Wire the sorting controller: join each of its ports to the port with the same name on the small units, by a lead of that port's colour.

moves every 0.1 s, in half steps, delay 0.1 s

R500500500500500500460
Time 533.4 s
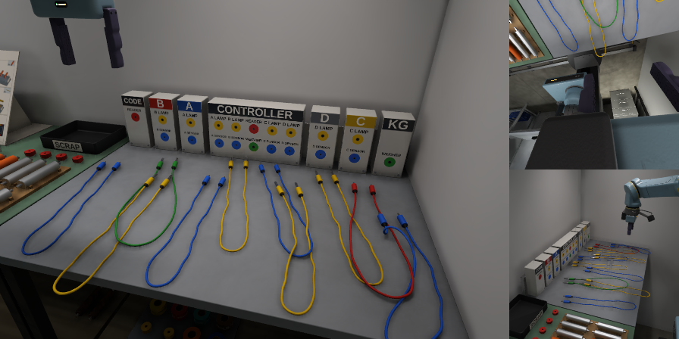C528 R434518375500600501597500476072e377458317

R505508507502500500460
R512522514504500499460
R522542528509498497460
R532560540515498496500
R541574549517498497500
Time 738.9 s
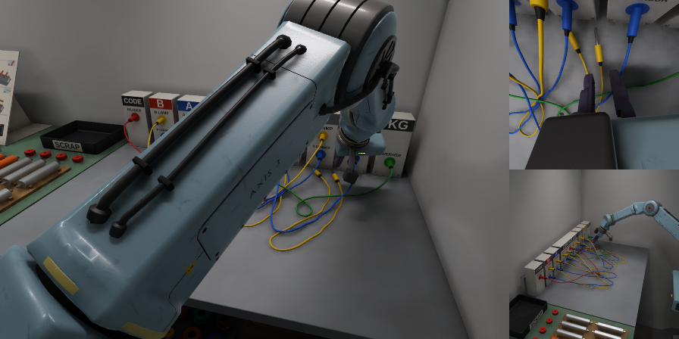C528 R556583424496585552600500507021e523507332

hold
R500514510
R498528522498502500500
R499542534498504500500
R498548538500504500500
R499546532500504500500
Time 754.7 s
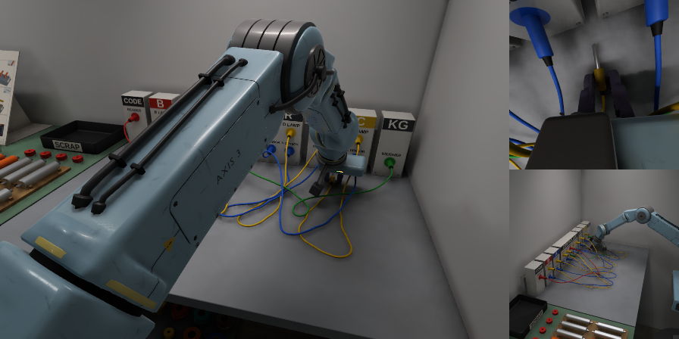C528 R552598431515586548595501470020e510513345

hold
hold
hold
hold
hold
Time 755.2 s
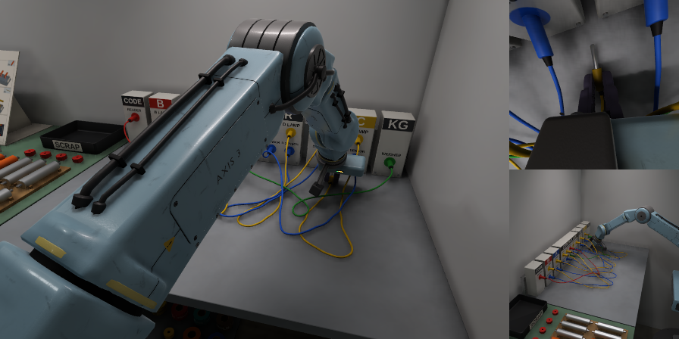C528 R552598431515586548595501470011e510513345

hold
hold
R497486491
R495468481
R491444470
R488428462
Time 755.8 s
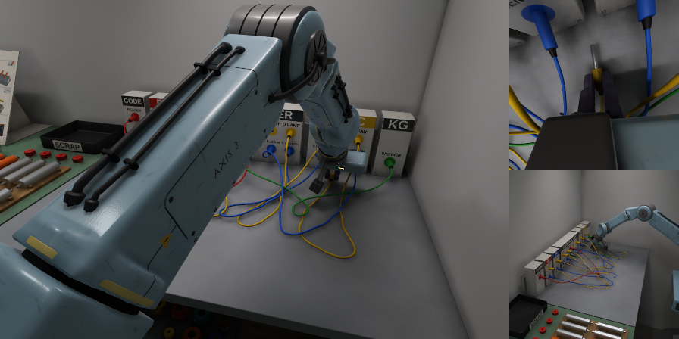C528 R552594428515586549595501470011e509510344

R485414453
R483414453
R479422464
R473436479
R457460505500498500500
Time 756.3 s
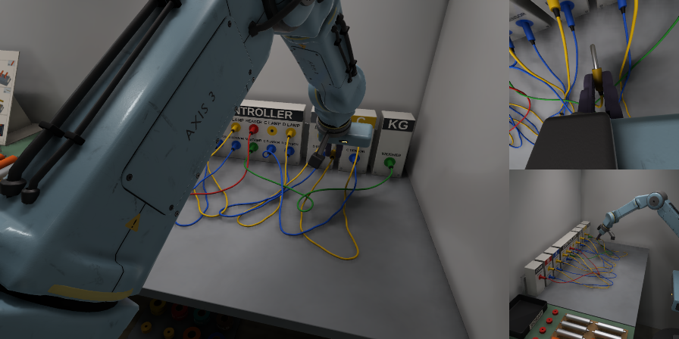C528 R547572418515586549595500470011e504490332

R441480529500496500500
R425492549500496500500
R420496558500496500500
R417498562500496500500
R419500560500496500500
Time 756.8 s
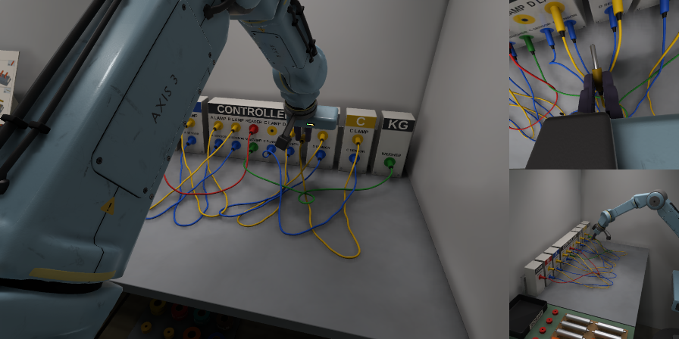C528 R528568428513586549596501473011e493487335

R431504554500496500500
R443510550502496500500
R460520544
R473526540
R485530532
